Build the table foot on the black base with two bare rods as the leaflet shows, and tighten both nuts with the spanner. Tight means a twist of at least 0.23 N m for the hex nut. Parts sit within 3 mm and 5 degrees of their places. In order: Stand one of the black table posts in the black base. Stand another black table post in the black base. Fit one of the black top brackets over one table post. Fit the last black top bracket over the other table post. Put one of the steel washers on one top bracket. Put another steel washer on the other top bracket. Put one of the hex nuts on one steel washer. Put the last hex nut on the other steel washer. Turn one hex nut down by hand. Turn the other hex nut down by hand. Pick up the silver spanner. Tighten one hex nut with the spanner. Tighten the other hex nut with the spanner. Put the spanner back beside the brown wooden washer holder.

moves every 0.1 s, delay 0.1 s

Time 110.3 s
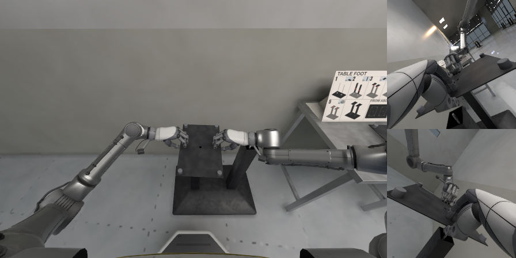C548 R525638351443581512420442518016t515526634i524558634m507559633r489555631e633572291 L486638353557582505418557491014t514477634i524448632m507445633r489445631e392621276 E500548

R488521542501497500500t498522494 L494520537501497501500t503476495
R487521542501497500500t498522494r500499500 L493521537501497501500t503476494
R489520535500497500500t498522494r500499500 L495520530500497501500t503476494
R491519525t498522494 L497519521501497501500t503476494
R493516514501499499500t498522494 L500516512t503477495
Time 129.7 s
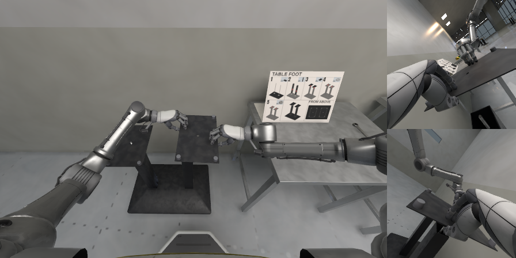C548 R522636354443582511420442516017t514525634i525557634m506560634r489555630e631571296 L484636378558581507419558490017t515473634i524441635m507439633r489440631e403614294 E500548

Rt501522494 Lt499479494 B500517501
Rt501522494 Lt499479494 B500511500
Rt501522494 Lt499479494
Rt500521494i500499500 Lt499479494
Rt500521494 Lt499479494
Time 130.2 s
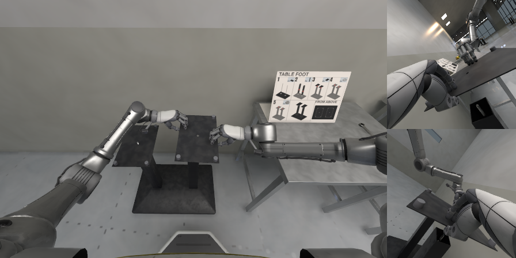C548 R522635354443582511420442516017t514525634i525557634m506560634r489555630e631571296 L484636378557582507419558490018t515473634i524440634m507438633r489440631e403614294 E500548

Rt500521494 Lt499479494
Rt500522494 Lt499479494
Rt500522494 Lt499479494
Rt500521494i499500500 Lt499479494
Rt500521494 Lt499479494
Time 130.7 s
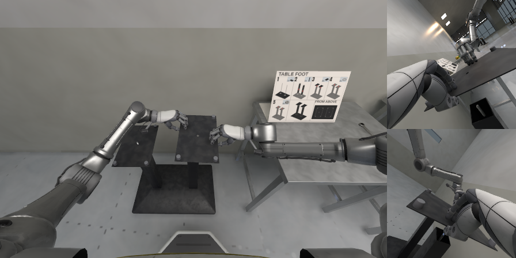C548 R522635354443581511420442516017t514525634i525557635m506560634r489555630e630571296 L484636378557582507419558490018t515473634i524440634m507438633r489440631e402614294 E500548

Rt500521494 Lt499479494
Rt500521494 Lt499479494
R497496500t500521494 L502496498t499479494
R495504505500499499500t500521494 L499504501t499479494
R491514511500498499500t500521494 L495514506500498500500t499479494i500500501
R487525517499497499500t500522494 L490525512499497501500t499479494
R485532521499497499500t500522494 L488532515499497501500t499479494
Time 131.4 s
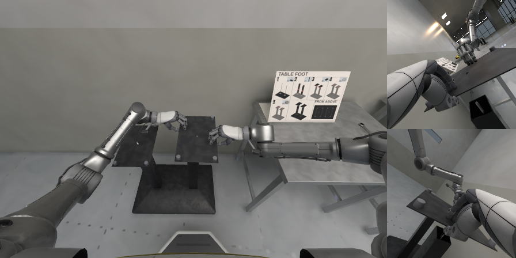C548 R521639357443581510420442515017t514525634i524558635m506560633r489555630e627573299 L482639380557582508419558489018t515473634i524440634m507438633r489440631e403614294 E500548

R487531518500498499500t500522494 L490531512t498479494
R490526511500498499500t500522494 L494526507500499501500t498479494
R494519505t500521494m500498499 L498518502500499501500t498479494
R496512502t499521494 L501511499500499501500t498479494i500501499
R497507500t499522494 L502507499t498479494
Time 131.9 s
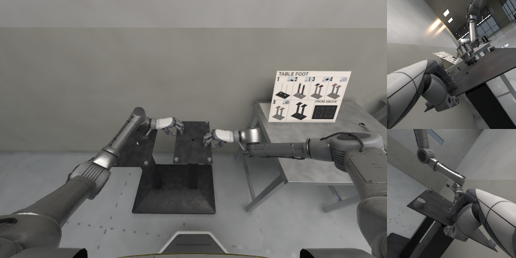C548 R516656364442581506420442512017t514525634i524558635m506560633r489555630e614583305 L477657386557582508420557485018t515473634i524439635m507438633r489440631e410614297 E500548

R497506500t499522494 L502505499t498479494
R498506500t499521494 L502504499t498479494
R498505500t499521494 L503504498t498479494
R497505500t499521494 L503504498t498479494
R498505500t499521494 L503504498t498479494
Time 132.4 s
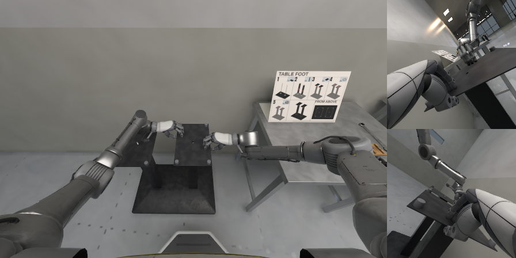C548 R516662364442581506420442512017t514525634i524558635m506560633r489556630e612587305 L477663386556582509419557485018t515473634i525439634m507438633r489440631e412615298 E500548

R498505499t499522495m500499500 L503504499t498479494
R497505499t499521495 L503504499t498479494
R497502500t499521494 L502501498t498479494
Rt499521494 L502498498t498479494
R497498500t499521494 Lt498479494
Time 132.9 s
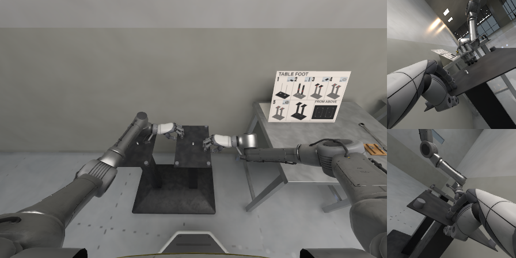C548 R516666364442581507420442512017t514526634i524558635m506560633r489556630e610590305 L477667386557582509419557485018t515473634i525439634m507438633r489440631e414615299 E500548

Rt499521494 Lt498480494
Rt499518495 Lt498483495
Rt499508499m500499500 Lt499493498i500501500
Rt500499500i500501500m500501500 Lt500501500i500499500m500499500
Rr500501500 Lr500499500
Ri500502500m500502500r500502500 Li500498500m500498500r500498500
Rt500501499i500502500m500502500 Lt500499500i500498500m500498500r500498500
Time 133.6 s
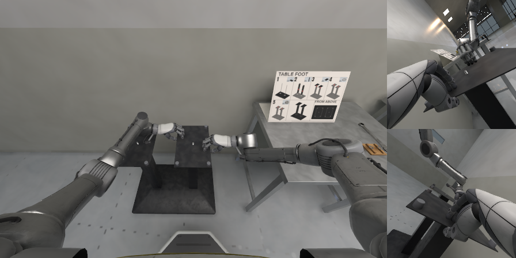C548 R516666365443582507419442512021t514522634i524559635m506561633r489556630e609590306 L477667386556582508419557485022t514475634i525438634m507437633r489440631e415615299 E500548

Rt500500499i500503500m500503500r500503500 Lt500501499i500497500m500497500r500497500
Rt500497500i500508501m500508501r500508500 Lt499504500i500492501m500492501r500493500
Ri501513500m500511501r500509500 Lt500502500i500490501m500491502r500490500
Rt500499500i501512500m500510501r500510501 Li500491501m500493502r500490500
Rt500501500m500506501r500512501 Lt500498500m500496501r500492500
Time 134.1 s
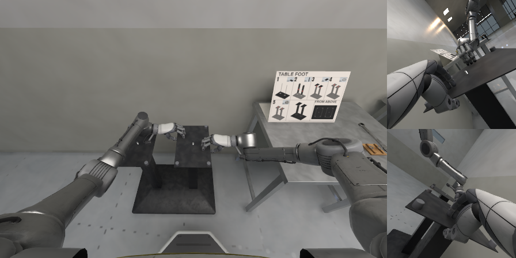C548 R516666365443582506419442512035t513519634i524570635m506571634r489565630e609589306 L477667386556582509419557485034t514478634i525428635m507428634r489430631e415615299 E500548

Rt500503500 Lt500497500
Lt501496500
Rt500503500
R500499499
R504499498 L496498498t500497500
R510499497t500502500 L490498497
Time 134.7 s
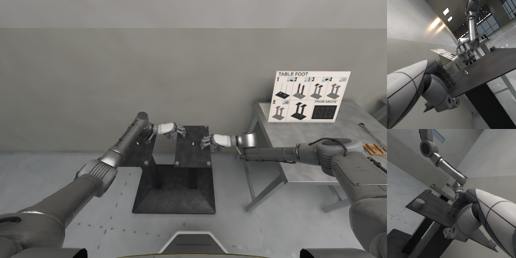C548 R516666365443582506419443512037t514522634i525575635m506575635r489576631e609589306 L477667386556582509419557485034t514476634i525425635m507425635r489424631e415615299 E500548

R512496497 L487496496
R511493497t500501500 L488493496m500499500
R508483498t500502500 L492483498t500501500
R504472498 L496472499
R501468498t500502500 L498468498e486494499
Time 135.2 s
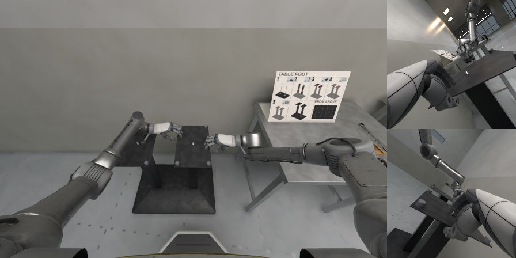C548 R521663364443582507419443512035t514524634i525575635m506575635r489576631e614586305 L472663385556582509419557485032t515473634i525425635m507424635r489424631e410615297 E500548

R500470498 L499470498
R500480499 L499480499
R500492500 L500492499
hold
hold
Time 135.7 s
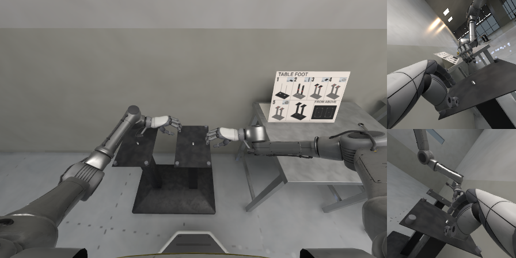C548 R522651364443582507419443512033t515526634i525575635m506575635r489576631e619579305 L471652385556582509419556485033t515474634i525425635m507424635r489424631e404614296 E500548

hold
Lt500503501i500496501m500503499
Lt498512502i498485502m499516489r500510495
R500499499 Lt496524501i496476501m499528469r499525480
Lt496529499i495471499m500523456r500531458
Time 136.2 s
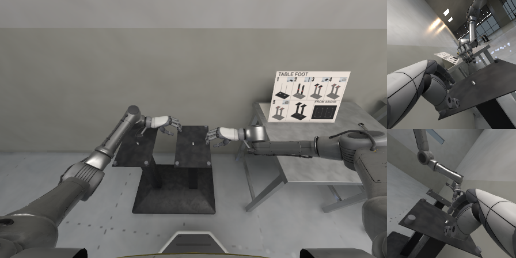C548 R522651364443582506419443512033t515526634i525575635m506575635r489576631e619579305 L471652385556582509419557485040t513482636i524415637m506436627r488431628e404614296 E500548

Lt497524497i494480497m501510461r502521453
Li495489497m501502481r501505468
Lm500501494r501501487
Lm500500497r500500494
Li500497499r500500495
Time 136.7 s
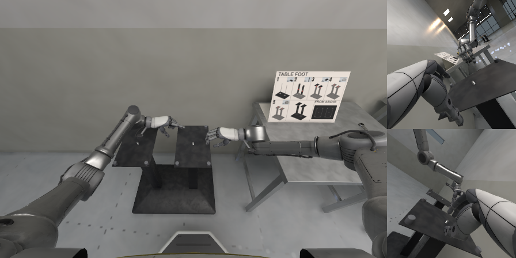C548 R522651364443582506419443512033t515526634i525575635m506575635r489576631e619579305 L471652385556582509419557485072t509510633i516391635m506454583r489457576e404614296 E500548

Rt500498501i500504502m500498499
Rt498488502i498515503m499485489r499490495
Rt496476501i496527501m499475471r499472477
Rt496473499i494527498m500476459r500470459
Rt497476497i494521496m501488463r503483454
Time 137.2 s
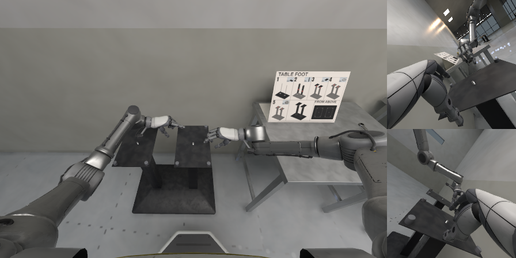C548 R522651364443582506419443512050t511508636i522597638m505553613r486553615e619579305 L471652385556582509419557485073t509510633i516390635m506453581r489457571e404614296 E500548

Rr501495467
Ri498504499m501499492r500500483
Ri499501500m500501495
Rt500501501i499498501 Lt500497501i500499500
R507497498499500497500t501507501i499491501r500500499 L507496494499501503500t501494501i500503501
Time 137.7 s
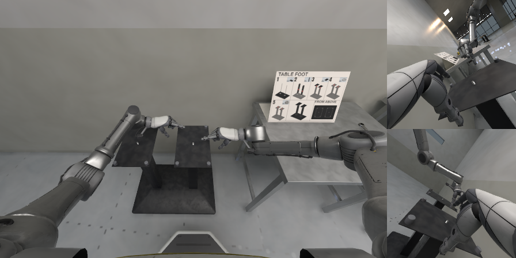C548 R522651364443582506419443512073t509490633i517612634m506546582r489544572e619579305 L471652385556582509419557485072t509510633i516390635m506453581r489457571e404614296 E500548

R517493497498499492500t502510501i500489501 L519493485498502508500t501491501i500507501
R527490495497497487500t501510500i500489500 L529490477496502513500t502490500i500510500
R532489493495497484500t501506500i500491499 L535489473495503515500t502490500i500510500
R534489494495497483500i500491496e502450512 L537488471495504516500t502491498i500509498
R534489494495496483500t500502499i500490493 L538488471495504516500t502491495i500509495
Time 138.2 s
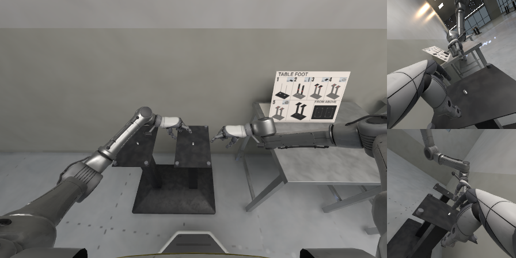C548 R535648362460592501409461512053t511502635i516595635m506547580r489544571e622565307 L484648375539592501409538485052t511496634i516402636m506453581r489457571e403613296 E500548

R534488495494496483500t501506499i500490491 L538488471495503516500t502491492i500509492
R534488494494497483500t502509496i500491492 L537488471495503516500t503491490i500509490
R531490494495497484500t503510493i501491496 L534490474496503514500t502490493i500509493
R526491495496497487500t502510490i501491498 L528491478496503512500t502490496i501510496
R517493497497498491500t503510492i501495500 L518494485497502508500t501492499i501510499
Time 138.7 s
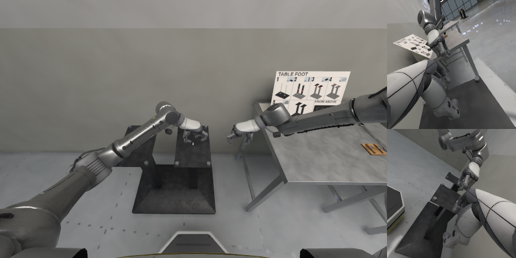C548 R553643359488599491401489509033t513513629i517579624m506547580r489544571e621541311 L502643361510599491401509489028t515480623i516419624m506453581r489457571e410609303 E500548

R506497498498499495500t502510496i501495500 L507497493i501505500
R500499499t501508498 Li500504500
Rt501506500 Lt500497500i500502500
Rt501505500 Lt499503500i500504500
Rt499498500i500497499 Lt500498499i501507498m500500498r500500498
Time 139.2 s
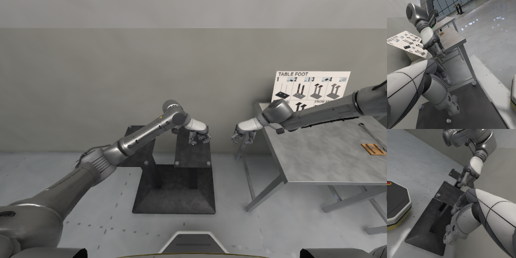C548 R557642358495599489400496508017t516526622i518573624m506547580r489544571e620536312 L506642358506599489401504490017t516473622i518427624m507453580r489457571e413608306 E500548

Rt500501500i499500500 Lt500499500i500501500m500499500r500500501
Rt500502499i500498499 Lt500494499i500503499m500500499r500500499 B500497500
Rt501508498i501495498m500500498r500500498 Lt500498500i499497501m500500501r500500501 B500492500
Rt500501500i500501500m501500500r500499500 B500487500
Rt500500501m500500501r500500501 B500481500
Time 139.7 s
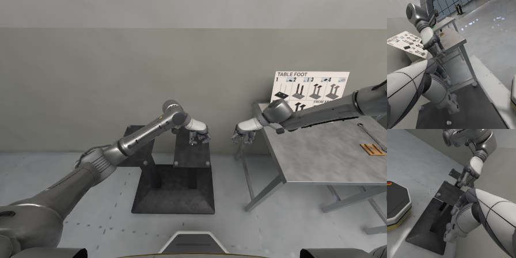C548 R557642358495599489400496508011t517531621i518569622m506547579r489544570e620536312 L506642358506599489401505490013t516471622i518430623m507453580r489457571e413608306 E500548

Ri499503501r500500501 Li500499500 B500476500
B501471499
B501467499
B501462500
B500457500
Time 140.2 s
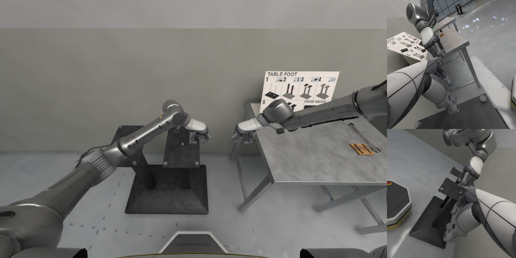C548 R557642358495599489400496508014t516529622i518572623m506547580r489543571e618536312 L506642358506599489401505490014t516471622i518428624m507453580r489457571e412608306 E500548

B500453499
B500449499
B501445499
B501441499
B501438499
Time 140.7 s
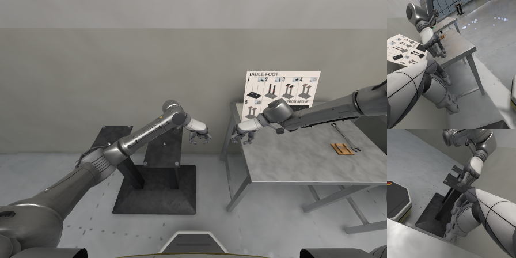C548 R557642359495599489400496508014t516529622i518572623m506547580r489543571e617536312 L506642358506599489401505490014t516471622i518428624m507453580r489457571e410608306 E500548

B501436499
B501433498
B500432498
B500430499
B501428499
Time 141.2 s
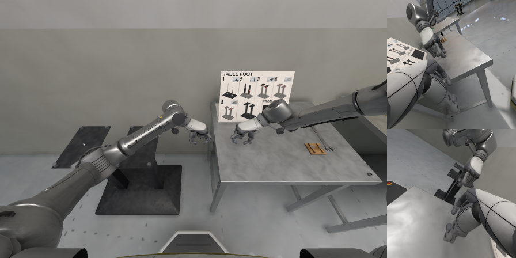C548 R557642358495599489400496508014t516529622i518572623m506547580r489543571e616535312 L506642358506599489401504490014t516471622i518428624m507453580r489457571e409608306 E500548

B501426499
B501427499
B501427499
B501427499
B501427499
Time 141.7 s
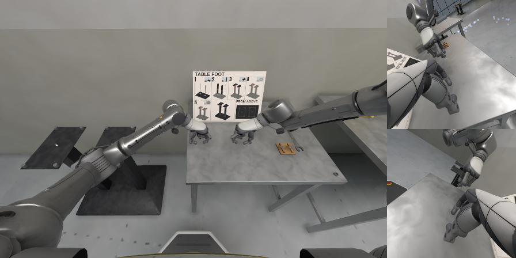C548 R557642358495599489400496508014t516529622i518572623m506547580r489543571e615536312 L506642358506599489401504490014t516471622i518428624m507453580r489457571e409608306 E500548

B501428498
B501430498
B501432499
B501434499
B500436499
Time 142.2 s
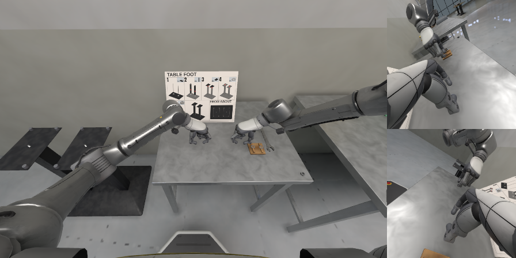C548 R557642358495599489400495508014t516529622i518572623m506547580r489543571e616536312 L505642358506599489401504490014t516471622i518428624m507453580r489457571e409608306 E500548

B500439499
B501442499
B501445499
B501449499
B501454499
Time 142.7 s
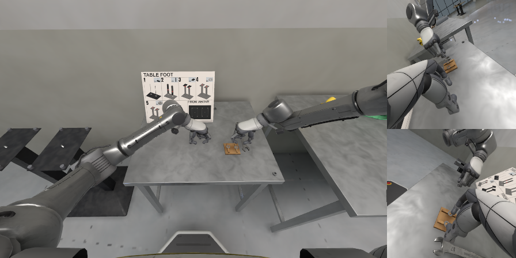C548 R557642358495599489400495508014t516529622i518572623m506547580r489543571e616535312 L505642358506599489401504490014t516471622i518428624m507453580r489457571e410608306 E500548

B500458499
B500463500
B501468500
B501472499
B500477500
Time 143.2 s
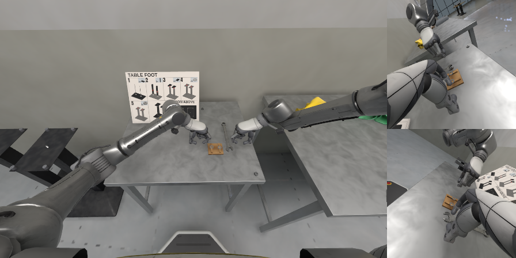C548 R556642359495599489400495508014t516529622i518572623m506547580r489543571e617535312 L505642358506599489401504490014t516471622i518428624m507453580r489457571e411608306 E500548

B500482500
B500487500
B500493500
hold
hold
